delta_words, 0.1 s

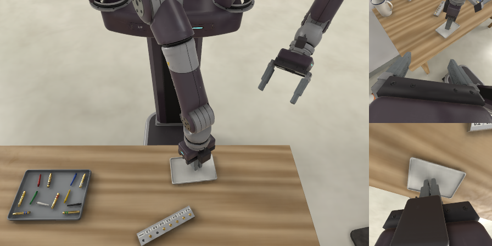R 45 693 350, 3 100 -5, -84 0 -55, 7. L 287 544 514, -43 65 -63, -72 17 67, 94. Camera 720, 1 81 59, 100 -1 0

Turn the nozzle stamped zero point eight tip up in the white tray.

R left 1 up 6 away 2 tipnear 7 tipright 5 close 7 L right 0 tipaway 0
